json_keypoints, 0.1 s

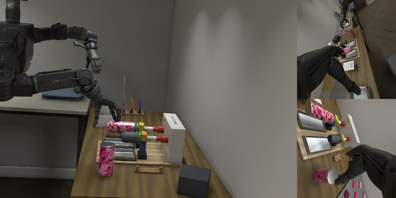R 483 -386 214, 13 -25 -96, 91 42 1, 79, tips 12 -7 104, 18 85 106, 3 85 105, -10 85 102, -23 85 88. L 422 140 330, -4 0 -100, -34 94 1, 81, tips 12 21 98, 18 -99 98, 3 -100 100, -11 -100 96, -23 -96 80. Base. Camera 375 -1784 624, 19 96 -22, 98 -17 9
{"right": {"points": [467.6, -355.6, 328.7, 438.2, -406.6, 213.0, 528.3, -365.3, 214.4], "thumb": [12.1, -6.8, 104.2], "index": [17.7, 84.7, 105.7], "middle": [3.5, 85.1, 105.2], "ring": [-10.2, 85.0, 102.1], "little": [-23.3, 84.5, 87.6]}, "left": {"points": [426.8, 140.4, 450.3, 405.1, 187.2, 330.8, 439.3, 92.6, 329.9], "thumb": [12.3, 21.1, 98.1], "index": [17.6, -99.3, 98.1], "middle": [2.9, -100.0, 99.8], "ring": [-10.7, -100.3, 96.2], "little": [-23.3, -96.1, 79.6]}, "base": [0.0, 0.0, 0.000]}

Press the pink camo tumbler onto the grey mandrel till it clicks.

{"right": {"points": [479.3, -385.9, 325.7, 438.8, -418.3, 206.7, 534.4, -392.7, 208.4], "thumb": [12.2, -6.6, 104.3], "index": [17.8, 84.7, 105.8], "middle": [3.5, 84.9, 105.2], "ring": [-10.2, 85.2, 102.0], "little": [-23.4, 84.2, 87.7]}, "left": {"points": [426.8, 140.5, 450.2, 405.1, 187.2, 330.7, 439.3, 92.6, 329.9], "thumb": [12.2, 21.2, 98.1], "index": [17.6, -99.5, 97.8], "middle": [2.9, -99.6, 99.6], "ring": [-10.7, -100.4, 96.3], "little": [-24.1, -96.6, 79.1]}, "base": [-0.1, 0.0, 0.000]}
